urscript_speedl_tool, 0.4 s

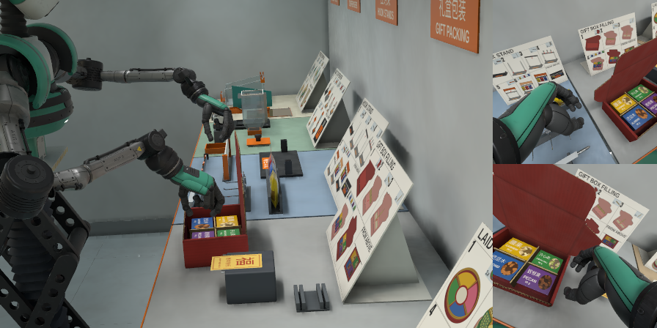R -141 542 1577, 0 97 25, 100 -1 2, 41, tips 15 17 124, 24 75 126, 6 72 126, -10 40 66, -21 39 60. L -114 455 1979, -6 90 -44, -99 -1 11, 18, tips 15 -29 125, 24 -61 126, 7 -63 126, -10 -41 66, -21 -39 59. Base. Camera 697, -2 26 96, 100 6 0

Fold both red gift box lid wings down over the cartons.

speedl(in_tool([-0.147, 0.096, -0.090, -0.05, 0.96, 0.11]), a=5) # right
rq_move(186) # right
set_thumb([0.000, 0.013, 0.000]) # right
set_index([0.000, -0.020, 0.000]) # right
set_middle([0.000, -0.019, 0.000]) # right
set_ring([0.000, 0.000, 0.000]) # right
set_little([0.000, 0.000, 0.000]) # right
speedl(in_tool([-0.004, -0.124, 0.139, 0.38, 0.81, -0.49]), a=5) # left
rq_move(252) # left
set_thumb([0.000, -0.011, -0.001]) # left
set_index([0.000, 0.018, -0.001]) # left
set_middle([0.000, 0.018, -0.001]) # left
set_ring([0.000, 0.000, 0.000]) # left
set_little([0.000, 0.000, 0.000]) # left
set_base([0.000, 0.000, 0.000])
